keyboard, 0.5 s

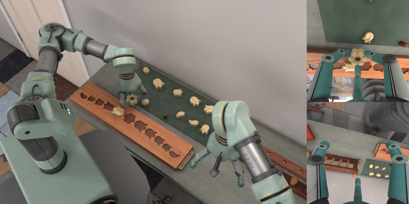R 135 882 410, 0 100 0, -58 0 82, 142, tips 0 -82 147, 71 41 147, -71 41 147. L -163 1064 791, 0 100 0, 100 0 -6, 39, tips 0 27 147, 24 -14 147, -24 -14 146. Base. Camera 1134, -6 81 58, 100 7 0

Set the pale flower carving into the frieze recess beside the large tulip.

L> a9 f11 s50 e3 x15
